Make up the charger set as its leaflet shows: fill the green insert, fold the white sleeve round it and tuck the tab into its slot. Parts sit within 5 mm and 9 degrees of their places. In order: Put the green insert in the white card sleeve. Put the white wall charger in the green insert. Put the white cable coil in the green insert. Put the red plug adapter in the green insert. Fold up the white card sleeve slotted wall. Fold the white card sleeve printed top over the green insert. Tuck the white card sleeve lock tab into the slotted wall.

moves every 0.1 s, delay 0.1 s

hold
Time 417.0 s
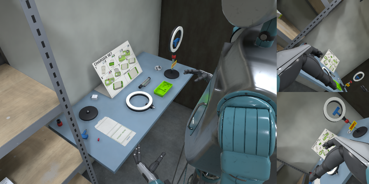C542 R579688494406491468467512594096t515488623i524605624m506606625e651635450 L511699370532495595595501468096t515512623i521394624m504394625e560656287

hold
Ri501500500
Ri502500500m501500500
Rm502500500
Rm502500500
hold
Ri501500500
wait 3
R498500502502502499500
R496501506504505498500
R493501510506508496500
R491501514508511494500
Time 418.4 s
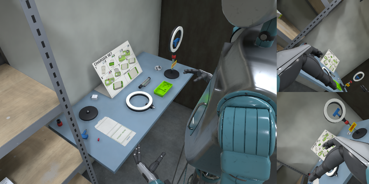C542 R579688495405494471470510595096t515488623i524605624m506606625e651635449 L511699370532495595595501468096t515512623i521394624m504394625e560656287

R491501517509514492500e503503489
R492500519510516490500e503503487
R493500520509517487500e503504483
R496500520508516484500e503505480
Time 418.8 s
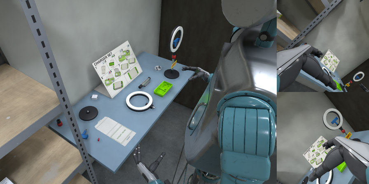C542 R575689503401507489489500599096t515488623i524605624m506606625e652636444 L511699370532495595595501468096t515512623i521394624m504394625e560656287

R498499518507514481500e503505478
R501498514506512479500e503505477
R504497510504509478500e502504475
R508496505501506477500e501504474
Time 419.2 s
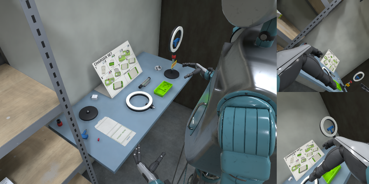C542 R574690511406533512509489599096t515488623i524605624m506606625e653638436 L511699370532495595595501468096t515512623i521394624m504394625e560656287

R514494501498504478500e501504472
R521492498495501482500e500504471
R528489497494500488500e498504471
R528486492494498494500e496503472
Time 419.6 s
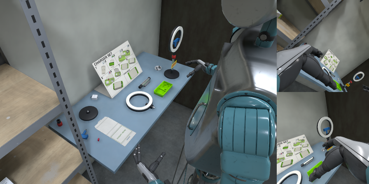C542 R580688513421560516512489599096t515488623i524605624m506606625e653640424 L511699370532495595595501468096t515512623i521394624m504394625e560656287

R526484489495497498500e495503474
R521481487497494502500e495502477
R517478485500492504500e495501480
R514476484502492504500e495500481
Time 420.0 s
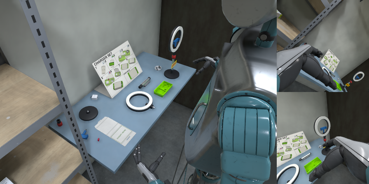C542 R591682508423564508506496600096t515488623i524605624m506606625e651641413 L511699370532495595595501468096t515512623i521394624m504394625e560656287

R512477484503492504500e496500483
R509479486504493504500e496501487
R507483489505494503500e497500490
R504488492504496502500e498500493
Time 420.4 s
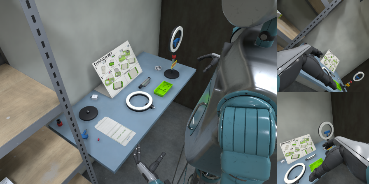C542 R596672501419559502496491600096t515488623i524605624m506606625e649641406 L511699370532495595595501468096t515512623i521394624m504394625e560656287

R502493496502498502500e499500497
Re499500499
hold
R500501500
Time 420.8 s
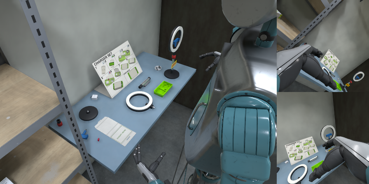C542 R598668499418557501492487599096t515488623i524605624m506606625e649641404 L511699370532495595595501468096t515512623i521394624m504394625e560656287

hold
hold
L497499500500499500500
L490498499500496501500
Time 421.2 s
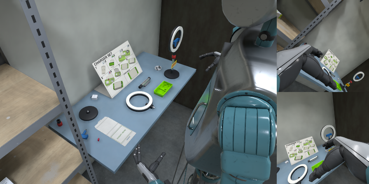C542 R598668499418557501492487599096t515488623i524605624m506606625e649641404 L511699370532495595595501468096t515512623i521394624m504394625e559656287

L481496498499492502500e497500497
L472494497498489502500e495499495
L464492495498486502500e494499495
L458491493497483501500e493499496
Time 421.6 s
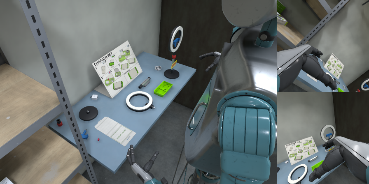C542 R598668499418557501492487599096t515488623i524605624m506606625e649641404 L501697369520497598598503480096t515512623i521394624m504394625e558656286

L455492491496481499500e493498494
L454493489494481497500e492498494
L456495489494483494500e492498494
L461497491493485491500e491498494
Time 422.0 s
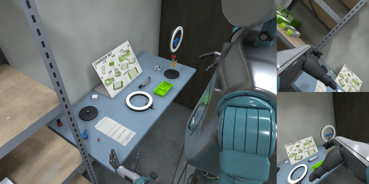C542 R598668499418557501492487599096t515488623i524605624m506606625e649641404 L481694366494504600600501506096t515512623i521394624m504394625e555655284

L468499494493488489500e490497493
L477500497493493486500e490496493
L485500502493498485500e491496493
L494496507493504486500
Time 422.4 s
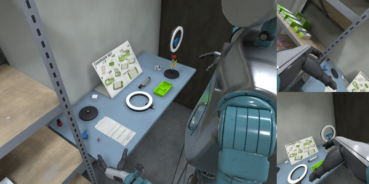C542 R598668499418557501492487599096t515488623i524605624m506606625e649641404 L469694363482516597597484520096t515512623i521394624m504394625e550653280

L500484508491510492500e494496492
L503469505488515501500e498495489
L509461504487519507500e499494488
L515460503488521509500e499494488
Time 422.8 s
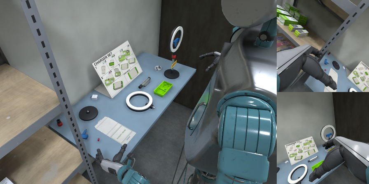C542 R597668499418557501492487599096t515488623i524605624m506606625e649641404 L469686366499531595598480507096t515512623i521394624m504394625e548652277

L519462502490521510500e498494489
L520467502493520510500e498494491
L519473501495517509500e498495493
L515480501496513507500e499496494
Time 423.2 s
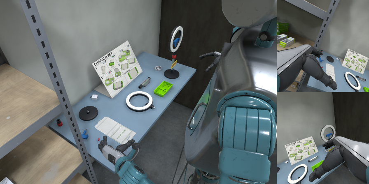C542 R598668499418557501492487599096t515488623i524605624m506606625e649641404 L478671367520545587598494481096t515512623i521394624m504394625e548649273

L510488500498508505500e499498496
L505494500500504503500e499499498
Le499500499
hold
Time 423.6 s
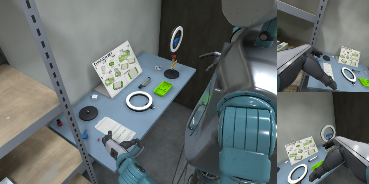C542 R598668499418557501492487599096t515488623i524605624m506606625e649641404 L482667366526549583596499471096t515512623i521394624m504394625e547648271

L499500500500500499500
hold
L500500500 B501498504
B504493513
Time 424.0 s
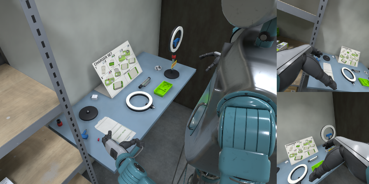C542 R597668499418557501492487599096t515488623i524605624m506606625e649641404 L482667366526549583596499471096t515512623i521394624m504394625e547648271

B507487526
B511480539
B515475550
B518470559
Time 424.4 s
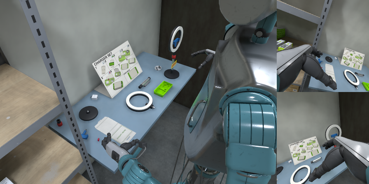C542 R584668507418557493483487598096t515488623i524605624m506606625e645641414 L482667364518549585598499480096t515512623i521394624m504394625e553648275

B520467567
B522464572
B523463575
B523463575
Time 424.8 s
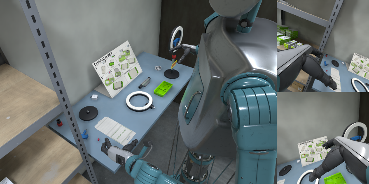C542 R552668521421557477463487592096t515488623i524605624m506606625e631641442 L481667361500549587600499500096t515512623i521394624m504394625e569648287

B522464573
B521466569
B519469563
B516474554
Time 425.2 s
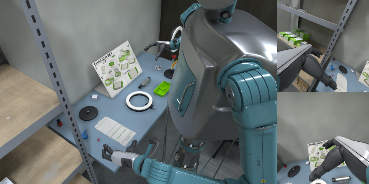C542 R515668529428557460444487582096t515488623i524605624m506606625e609641469 L480667357481549585598499522096t515512623i521394624m504394625e583648304

B512479543
B509484531
B505491519
hold
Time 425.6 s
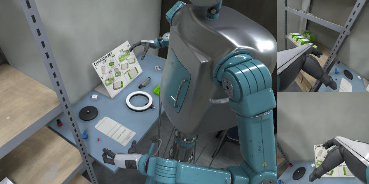C542 R494668530434557452435488575096t515488623i524605624m506606625e593641483 L480667355471549582594499533096t515512623i521394624m504394625e589648316

hold
hold
hold
hold
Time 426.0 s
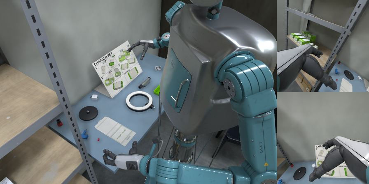C542 R494668529434557451434487574096t515488623i524605624m506606625e592641484 L481667354471549582594499534096t515512623i521394624m504394625e590648317

hold
hold
hold
hold
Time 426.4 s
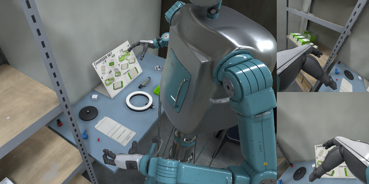C542 R493668529434557451434487574096t515488623i524605624m506606625e592641484 L481667354471549582594499534096t515512623i521394624m504394625e590648317

R500503500e500503500 L500503500e500502498
R500508500e500508500 L500508500e500506496
R500513500e500513500 L500513500e500511496
R500517500e500517500 L500517500e499515496
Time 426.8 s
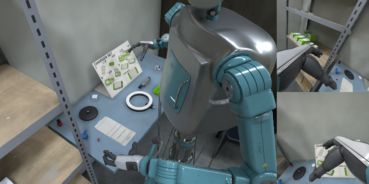C542 R493671529434557451434487574096t515488623i524605624m506606625e592643484 L481669354471549582594499534096t515512623i521394624m504394625e590649316

R500521500e499520500 L500521500e499518496
R500525500e499522499 L500525500e500519496
R500526500e498522499 L500526500e500519496
R500523500e499521499 L500523500e499519497
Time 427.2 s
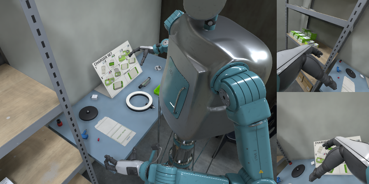C542 R493680529434557451434487574096t515488623i524605624m506606625e591651484 L481679354471549582594499534096t515512623i521394624m504394625e590657314

R500520500e500520500 L500521500e499519498
R500520500e500520500 L500521500e500519498
R500521500e499521500 L500522500e500519498
R500521500e499521500 L500520500e500520498
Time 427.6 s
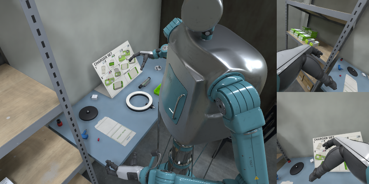C542 R493689529434557451434487574096t515488623i524605624m506606625e591660483 L481688354471549582594499534096t515512623i521394624m504394625e589665313

R500521500e500521500 L500521500e499520498
R500521500e500521500 L500521500e500520497
R500521500e499521500 L500522500e499520498
R500521500e499520500 L500520500e499520498
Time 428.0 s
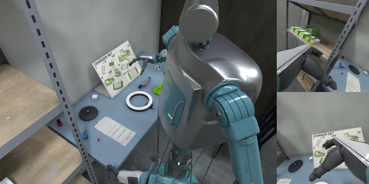C542 R493698529434557451434487574096t515488623i524605624m506606625e591669483 L481697354471549582594499534096t515512623i521394624m504394625e589673312

R500521500e499521499 L500521500e499520498
R500522500e499521499 L500522500e499520498
R500521500e499521499 L500521500e499520498
R500521500e499520500 L500520500e499520498
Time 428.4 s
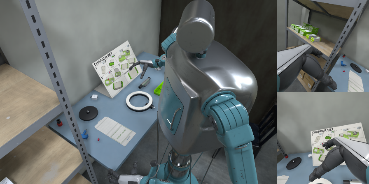C542 R493707529434557451434487574096t515488623i524605624m506606625e590678483 L481706354471549582594499534096t515512623i521394624m504394625e589682311

R500522500e498521499 L500522500e499520497
R500522500e498521499 L500522500e499520497
R500521500e498521499 L500522500e499520497
R500521500e499520499 L500521500e500520498
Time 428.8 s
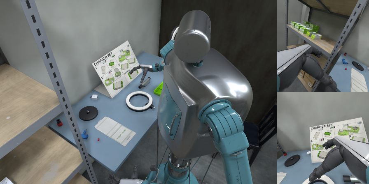C542 R493717529434557451434487574096t515488623i524605624m506606625e590686483 L481715354471549582594499534096t515512623i521394624m504394625e589690310

R500521500e498520499 L500521500e499519498
R500521500e498520498 L500520500e499518497
R500520500e498520498 L500520500e499518496
R500517500e499519499 L500518500e500518496
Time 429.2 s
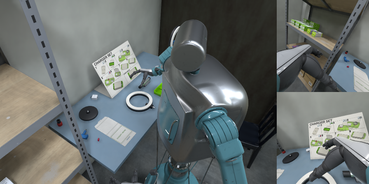C542 R493725529434557451434487574096t515488623i524605624m506606625e589695482 L481724354471549582594499534096t515512623i521394624m504394625e589698309

R500513500e500516500 L500513500e500517497
R500508500e500510500 L500507500e500510497
Le500502497
hold
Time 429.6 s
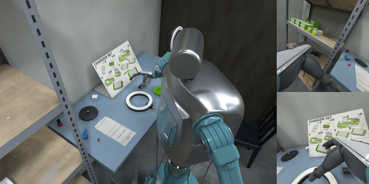C542 R493730529434557451434487574096t515488623i524605624m506606625e589702482 L481729354471549582594499534096t515512623i521394624m504394625e589705308

hold
R500501500
hold
R504501501i500498501
R518501507502498497500t500504501i500496501m500498500e513486508
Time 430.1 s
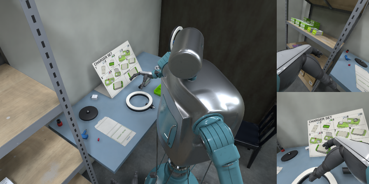C542 R494730529434557451434487574096t515488623i524605624m506606625e589702482 L481729354471549582594499534096t515512623i521394624m504394625e588704307

R533502514504497494500t500502501i500499501e524471516
R545502519504496492500t500505501i500499500m500496500e524468516
R551503521505495491500t500499500i500501500m500499500e516477509
R554503522505495490500i500501500e510484505
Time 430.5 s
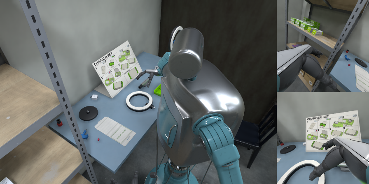C542 R509731535441565451430490571096t515491624i524601626m506603625e596693486 L481729354471549582594499534096t515512623i521394624m504394625e588704307

R554503522505494490500m500501500
R554502523505494490500e504491506
R553503523506495491500e499500505
R551505521506495491500e496503506
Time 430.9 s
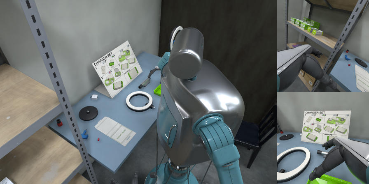C542 R532733545455576453424495564096t515490624i524604625m506604625e599687488 L481729354471549582594499534096t515512623i521394624m504394625e588704307

R546509517505495491500e497500509
R533518510503496492500
R519527502502497495500
R505530495 L500500500
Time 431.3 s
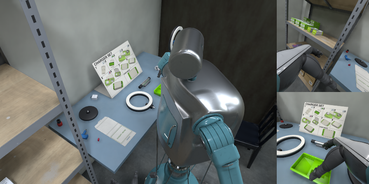C542 R550738551467583455419499559096t515489624i524604625m506604625e598687491 L481729354471549582594499534096t515512623i521394624m504394625e588704307

R497528492
R496517495500500499500
hold
hold
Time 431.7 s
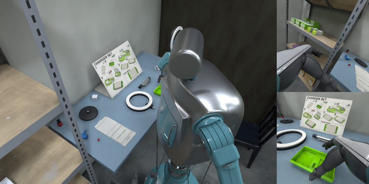C542 R549747548468584455419500558096t515489624i524604625m506604625e596691490 L481729354471549582594499534096t515512623i521394624m504394625e588704307

R500501499
R499507494500501500500
R497513490
R495517489
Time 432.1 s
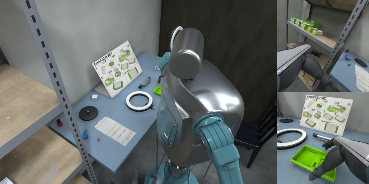C542 R549749547468584456419500559096t515489624i524604625m506604625e596692489 L481729354471549582594499534096t515512623i521394624m504394625e588704308

R495517490
R497511494
hold
R500500500
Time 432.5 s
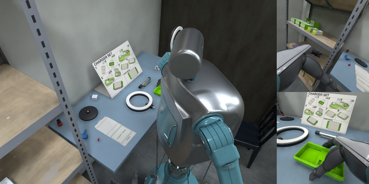C542 R547755544468584456419500559096t515489624i524604625m506604625e594695486 L481729354471549582594499534096t515512623i521394624m504394625e588704308

hold
Rt500505501i500497501m500497500
Rt500507501i500494501m500495500
Rt500507500i500495500m500495500
Rt500505500i500497500m500495500
Rt500504500i500497499m500495500
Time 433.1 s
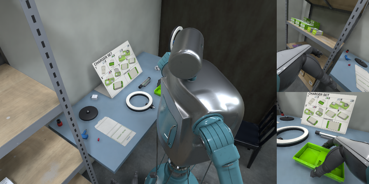C542 R547755544468584456419500559087t516497624i524598626m506599625e594695486 L481729354471549582594499534096t515512623i521394624m504394625e588704308

Rt500506500i500496500m500495500
Rt500501500i500501500m500495500
Rm500495500
Rt500502500i500498500m501500500
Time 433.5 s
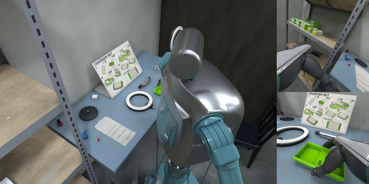C542 R547755544468584456419500559082t515499624i524598625m506594625e594695486 L481729354471549582594499534096t515512623i521394624m504394625e588704308

Rt500510501i500494501m500498500
Rt500517501i499491501m500495500
Rt500519501i499491501m500492500
hold
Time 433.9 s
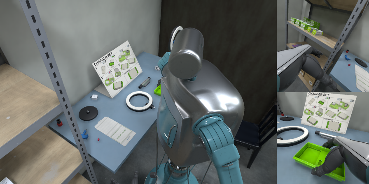C542 R547755544468584456419500559078t515502625i524597625m506594625e594695486 L481729354471549582594499534096t515512623i521394624m504394625e588704308

Rt501516500i500490501m500492500
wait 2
R500487500e509488500
R499473499e519474502
R495465493501496500500e522467504
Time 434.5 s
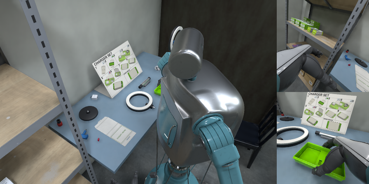C542 R547753544468584456419500559077t515503624i524596625m506593625e596693487 L481729354471549582594499534096t515512623i521394624m504394625e588704308

R488466485500490500500e518469505
R477476472500482500500e507486505
R469488461499475500500e495507502
R465495455499471501500e487521501
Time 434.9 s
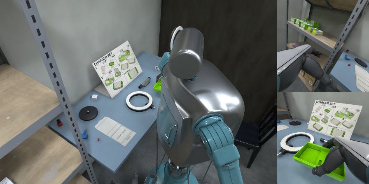C542 R543740537475584452412500547077t515503624i524596625m507593625e603682488 L481729354471549582594499534096t515512623i521394624m504394625e588704307

R464496455500470501500e485519508
R463497455500469500500e486513515
R464498456500469500500e485509522
R465499456499470500500
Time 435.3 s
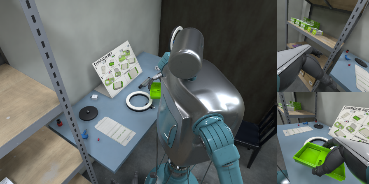C542 R528738518497584446400500506077t515503624i524596625m507593625e598688491 L481729354471549582594499534096t515512623i521394624m504394625e588704308

R466500457499470500500
R467501458500470500500t502515500i499490501
R468501459500470501500
R469501459499470501500
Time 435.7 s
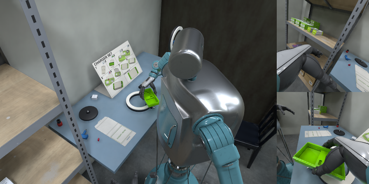C542 R515738500521584450408501462077t515503624i524596625m507593625e588693503 L481729354471549582594499534096t515512623i521394624m504394625e588704308

R469502460499470500500
R470502461500471500500e444509531
R472502462500471500500
R474502464499471501500
